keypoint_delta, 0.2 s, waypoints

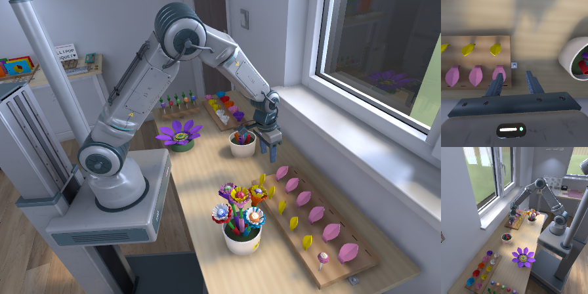R 119 612 772, 7 100 4, -41 -1 91, 50. Base. Camera 704, -5 59 81, 100 9 0

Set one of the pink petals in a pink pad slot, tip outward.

R543511478491499493500501496 B500500500
